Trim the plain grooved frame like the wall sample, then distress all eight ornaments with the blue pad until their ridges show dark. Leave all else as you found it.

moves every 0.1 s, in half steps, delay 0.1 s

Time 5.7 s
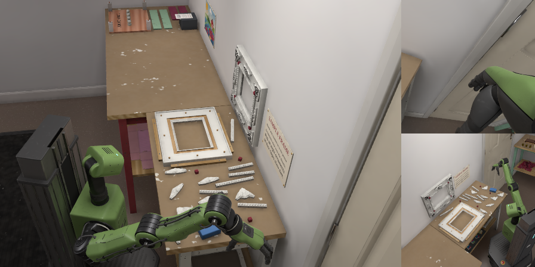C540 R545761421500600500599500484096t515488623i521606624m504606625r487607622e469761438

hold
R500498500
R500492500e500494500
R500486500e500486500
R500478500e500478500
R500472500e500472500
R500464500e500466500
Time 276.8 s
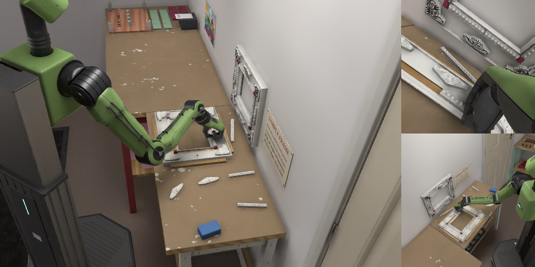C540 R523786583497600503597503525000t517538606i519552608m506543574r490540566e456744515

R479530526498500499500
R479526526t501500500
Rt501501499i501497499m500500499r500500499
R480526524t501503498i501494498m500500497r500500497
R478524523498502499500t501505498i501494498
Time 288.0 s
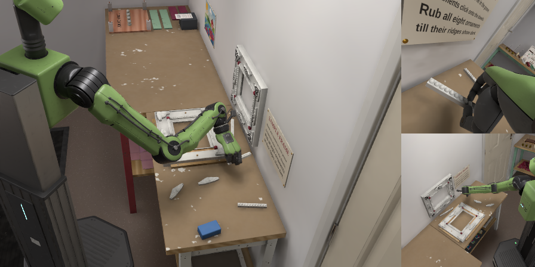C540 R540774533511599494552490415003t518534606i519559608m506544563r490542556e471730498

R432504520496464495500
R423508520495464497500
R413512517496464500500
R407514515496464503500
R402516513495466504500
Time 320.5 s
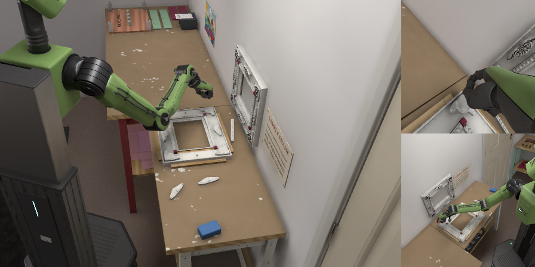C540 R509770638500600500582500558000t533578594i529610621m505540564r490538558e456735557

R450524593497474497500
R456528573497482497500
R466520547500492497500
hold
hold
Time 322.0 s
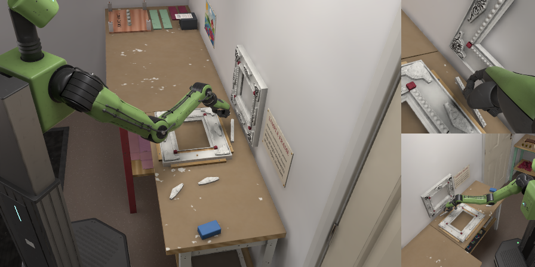C540 R531774594501600498589500546000t533578594i529610621m505540564r490538558e458732529

B490500465
R491510524 B495500483
R488508528
R484506533
R486506529
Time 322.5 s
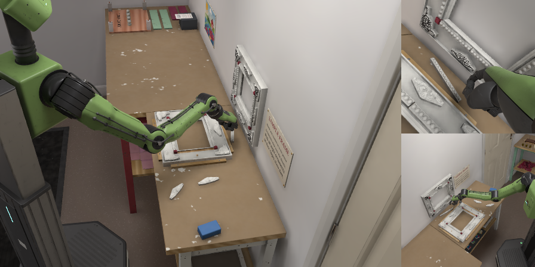C540 R535774581500600499592500540000t533578594i529610621m505540564r490538558e458732521

hold
hold
R479532524501500498500
R471556530503500499500
R471564528502498501500
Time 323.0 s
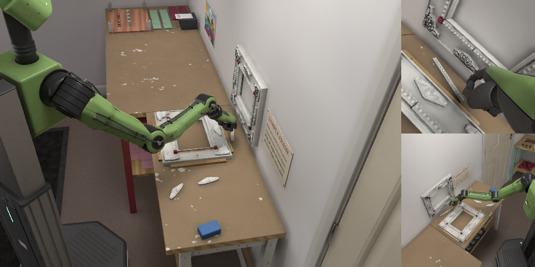C540 R533780582500600500591500541000t533578594i529610621m505540564r490538558e457733521

R481548525
R486530523
R486514523499500497500
hold
hold
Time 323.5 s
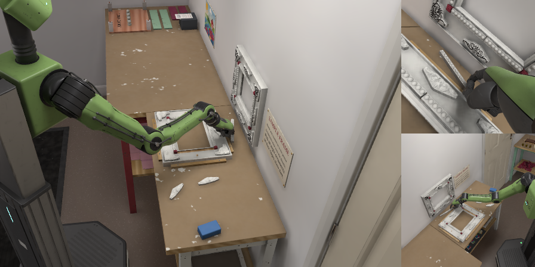C540 R533785582500600500591500542000t533578594i529610621m505540564r490538558e456734521

R488516523
R488524523498500499500
R488522523
R486516521
R489512502499506497500
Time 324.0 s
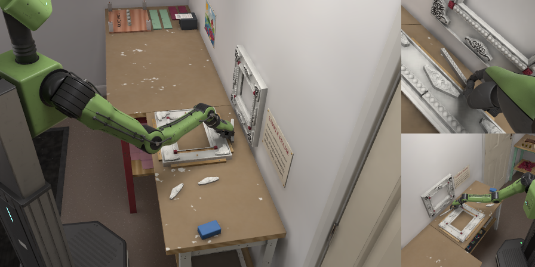C540 R533787582500600500591500542000t533578594i529610621m505540564r490538558e456734521

R491512482498512499500
R495512465498518499500
R497510454498520499500i499498501
R497506454498522499500i499500500
R497506454498522499500
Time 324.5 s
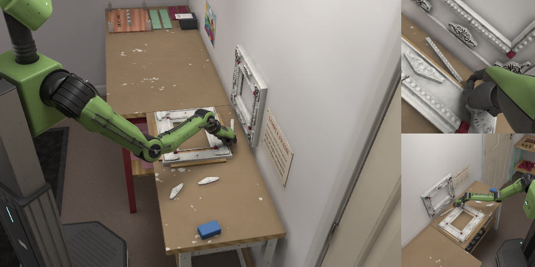C540 R535788567500600500596500527000t533578594i528610621m505540564r490538558e456737511

R499508455498524499500
R501508454499524497500
R501508456499524497500
R500508458498524499500
R501508460498524499500
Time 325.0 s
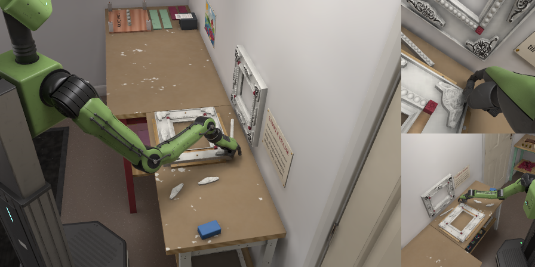C540 R537788552500600500600500509000t533578594i528610621m505540564r490538558e456738499

R502508463498524499500
R503510467498522499500
R505508474499520497500
R499510491
R495508507498506499500
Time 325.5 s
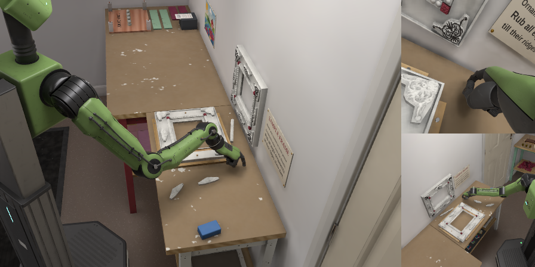C540 R539788540500600500600500492000t533578594i528610621m505540564r490538558e458737491

hold
hold
R493496521
R491482520497500497500
R491462520
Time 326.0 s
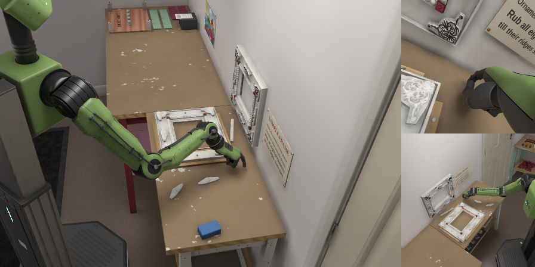C540 R539785540500600499600500492000t533578594i528610621m505540564r490538558e458737491

R491452520495502496500
R493466521
hold
hold
hold
R495498521499498497500
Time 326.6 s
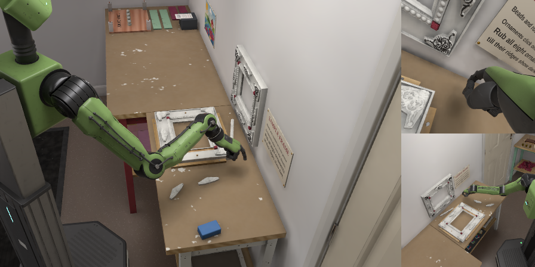C540 R539777540502600498600498491000t533578594i528610621m505540564r490538558e460736490

R495484528497496497500
R492476548498492499500
R486476571499486502500
R477484596499478502500
R474492612501472503500
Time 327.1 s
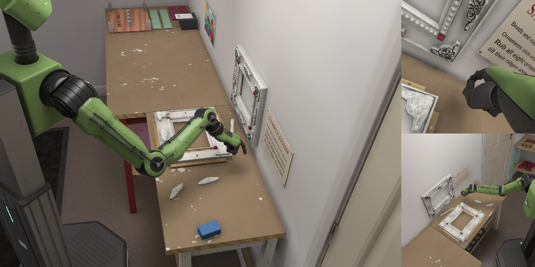C540 R537771549501600497600499502000t533578594i528610621m505540564r490538558e460736497

R471502619501470503500
R471508621501468503500
R471516621502470501500
R472524617502472501500
R474536593500478500500
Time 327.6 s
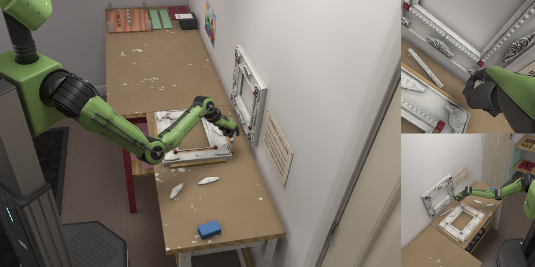C540 R533771570499600499596501527000t533578594i528610621m505540564r490538558e458735514

R478544564500486500500
R482536540
hold
hold
hold
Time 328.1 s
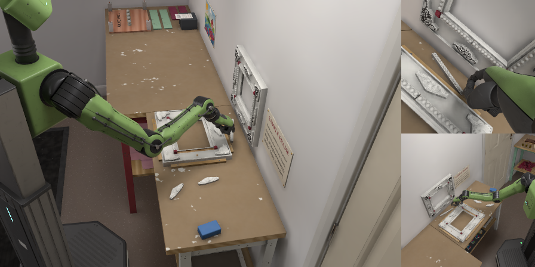C540 R532777578498600500594502535000t533578594i528610621m505540564r490538558e456735518

B505500505
B517500519
R486508527498500499500 B532501537
R488512534 B541502550
R488512536 B541502549
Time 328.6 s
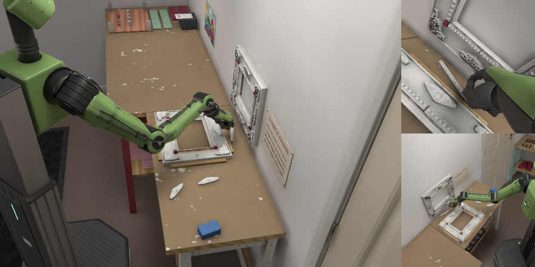C540 R531776595498600500591502542000t533578594i528610621m505540564r490538558e461735535

B530501534
hold
R475498514
hold
hold
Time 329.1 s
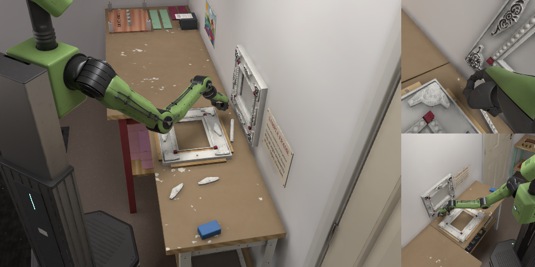C540 R527777621499600498587502549000t533578594i528610621m505540564r490538558e463735547

R500506500
hold
hold
hold
hold
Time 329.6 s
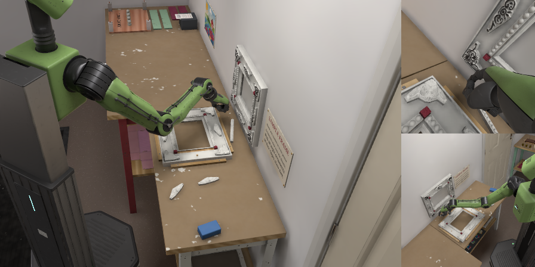C540 R530777616498600500587502549000t533578594i528610621m505540564r490538558e463735546

hold
R477522531500496491500
R486538522502490488500
R495560522503490490500
R505566530
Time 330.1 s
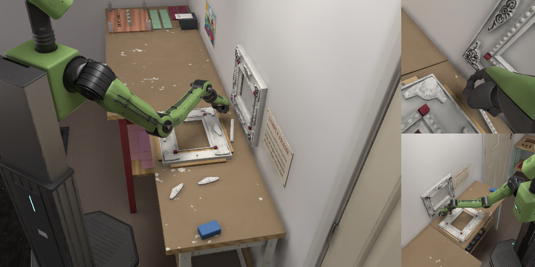C540 R530781617502600501585498553000t533578594i528610621m505540564r490538558e462736545

R506556532
R504536531499502497500
R498518526
hold
hold
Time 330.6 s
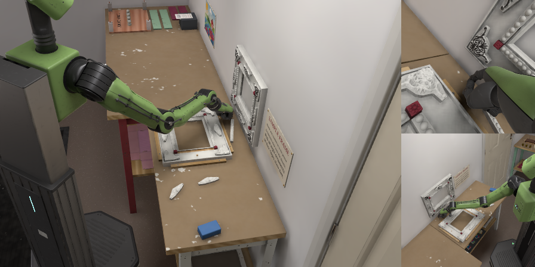C540 R536790618503600501584497554000t533578594i528610621m505540564r490538558e464733549

hold
R485508519498504499500
R489510512498506499500
R486510502501508498500
R478510495501508498500
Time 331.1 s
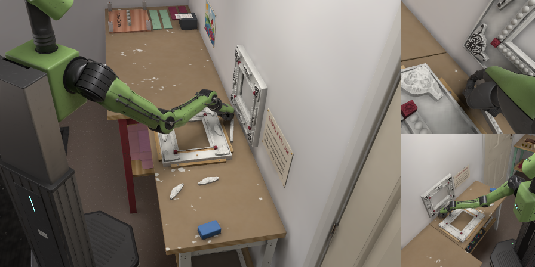C540 R537790617503600501585497552000t533578594i528610621m505540564r490538558e464734547

R475508487497512501500
R474504484496514503500
R473504482495516504500
R473506483495518504500
R474506484495518504500
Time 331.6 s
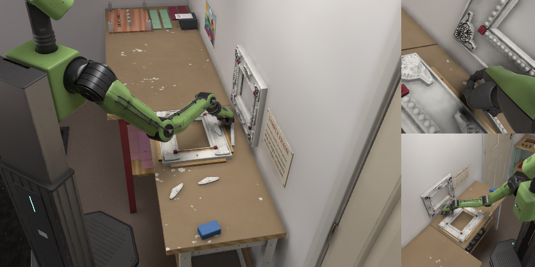C540 R535789607500600500590500543000t533578594i528610621m505540564r490538558e464738538

R475506487495518504500
R476508490495518504500
R478508491496518503500
R479508496497516501500
R480508503497512501500
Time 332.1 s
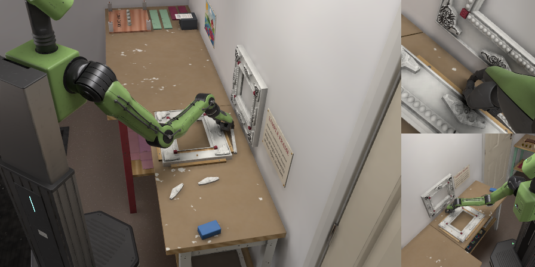C540 R533789597495600498596505529000t533578594i528610621m505540564r490538558e464739532

R482510513
hold
R484510526
hold
R484510526498502499500
R484510519498508499500
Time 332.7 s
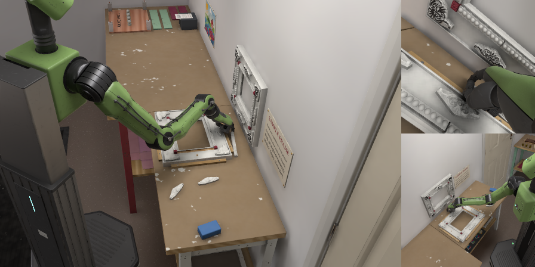C540 R533788595494600498597506525000t533578594i528610621m505540564r490538558e464739531

R481508510499512502500
R481508501499516502500
R480508494497518501500
R481510488498520499500
R483510485498520499500
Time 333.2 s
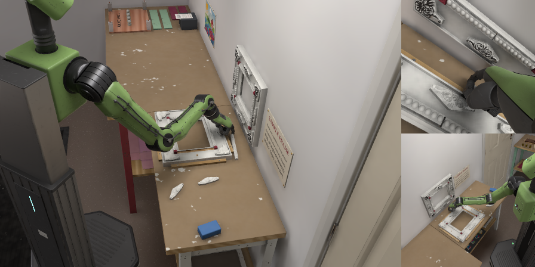C540 R532788590491600498599509514000t533578594i528610621m505540564r490538558e464740527

R485510485498520499500
R487510486498520499500
R488512489499520497500
R488512492499520497500
R488510492498520499500
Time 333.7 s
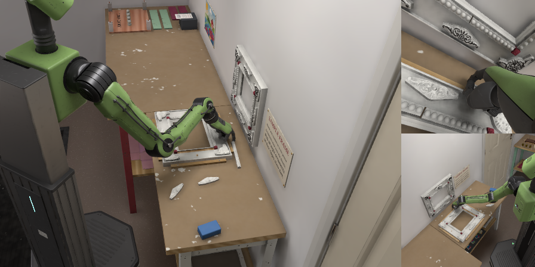C540 R531788580491600500600509496000t533578594i528610621m505540564r490538558e465740520

R489510494498518499500
R489512494498518499500
R489510499498518499500
R490502511498512499500
R490492524
